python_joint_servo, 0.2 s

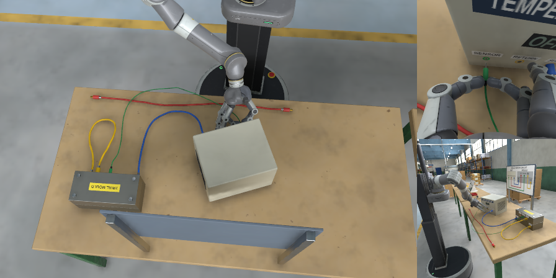R joints 63 78 51 140 29 -54 10, 518 46 918, 60 23 -76, 45 -89 9, 4, tips 0 -16 159, 30 94 177, 0 11 161, -30 95 176. Torso joints 918. Base. Camera 1247 93 2408, -39 -10 -91, -19 98 -3
arm.servo_j([1.092, 1.362, 0.890, 2.447, 0.513, -0.940, 0.166])
arm.gripper.move(0.004)
arm.move_thumb(0.000, -0.016, 0.159)
arm.move_index(0.030, 0.094, 0.177)
arm.move_middle(0.000, 0.011, 0.161)
arm.move_ring(-0.030, 0.095, 0.176)
torso.move(0.918)
base.move(0.000, 0.000, 0.000)

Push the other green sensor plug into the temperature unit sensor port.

arm.servo_j([1.084, 1.366, 0.890, 2.436, 0.514, -0.937, 0.166])
arm.gripper.move(0.000)
arm.move_thumb(0.000, -0.008, 0.154)
arm.move_middle(0.000, -0.001, 0.154)
arm.move_ring(-0.030, 0.094, 0.176)
